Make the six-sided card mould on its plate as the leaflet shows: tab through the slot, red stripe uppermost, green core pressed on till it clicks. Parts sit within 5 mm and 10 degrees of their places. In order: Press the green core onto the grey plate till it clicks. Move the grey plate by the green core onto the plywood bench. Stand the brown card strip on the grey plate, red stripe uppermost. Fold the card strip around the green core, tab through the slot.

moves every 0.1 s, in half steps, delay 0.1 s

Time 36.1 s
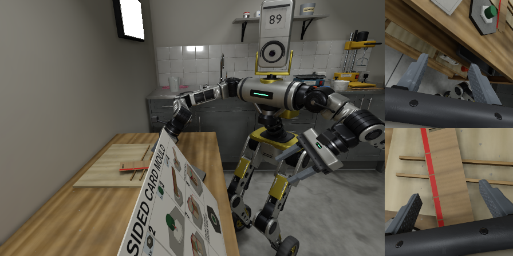C520 R454605434440579488475495597088e485562512 L563581373431569521485457589062e663572383

R489528496
R492520497
R495514498
R498508501
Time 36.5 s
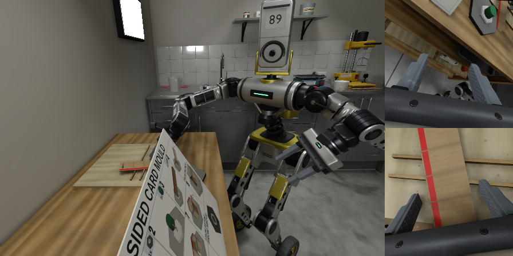C520 R453609433440579488475495597088e485564512 L563581373431569521485457589062e663572383

hold
hold
R498500501500502500500
hold
hold
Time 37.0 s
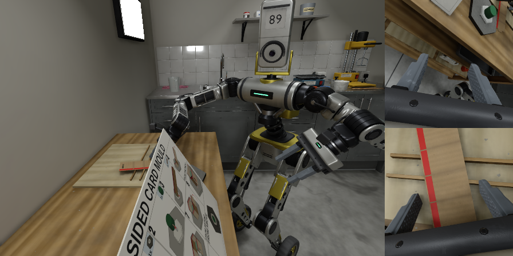C520 R452609434440579489476495597088e486564512 L563581373431569521485457589062e663572383

R502500499500500500494
hold
R500500500500500500494
hold
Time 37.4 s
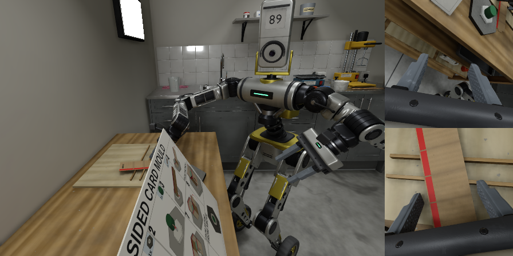C520 R453609433440579489476495597078e486564512 L563581373431569521485457589062e663572383

R500500500500500500494
hold
R500500500500500500494
hold
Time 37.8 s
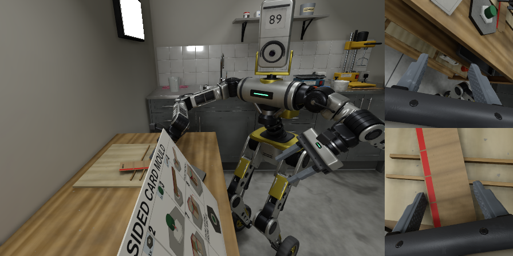C520 R453609433440579489476495597066e486564512 L563581373431569521485457589062e663572383

R500500500500500500494
hold
hold
hold
R500468500 L486488518515498499464
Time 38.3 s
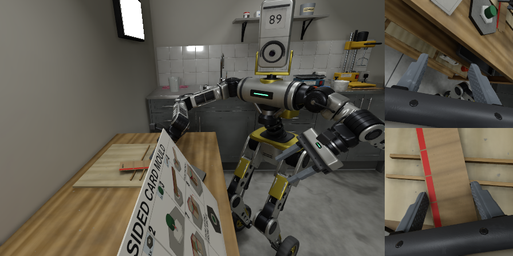C520 R453609433440579489476495597065e486564512 L563581373431569521485457589062e663572383

R503438501499496498500 L472474538533498499500
R516434514493482495500 L457458563548500503500
R535452530488466488500 L447448579554500505500e454514478
R552462537482456482500 L437448580549500500500e426534476
